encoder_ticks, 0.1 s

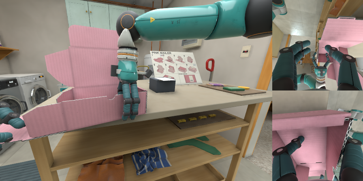R joints 99 46 -72 97 -90 84 62, 484 -47 18, -2 9 -100, -98 -18 1, 71, tips 0 -45 144, 12 43 147, -12 43 146. L joints 61 95 -56 127 -62 35 42, 401 182 33, 15 -69 -71, 98 21 1, 39, tips 0 29 145, 12 -27 146, -12 -27 147. Torso joints 428. Base. Head -13 14. Camera 191 -20 153, 95 -21 -25, -22 -98 0
3177,2570,1229,3152,1029,3002,2750,71,0,-45,144,12,43,147,-12,43,146,2744,3130,1415,3498,1340,2450,2525,39,0,29,145,12,-27,146,-12,-27,147,428,0,0,2048,1905,2213

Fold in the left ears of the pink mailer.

3168,2557,1220,3131,1041,3007,2735,68,0,-43,145,12,43,146,-12,43,147,2793,3066,1402,3484,1261,2469,2623,40,0,29,145,12,-28,146,-12,-28,146,427,0,0,2048,1905,2213
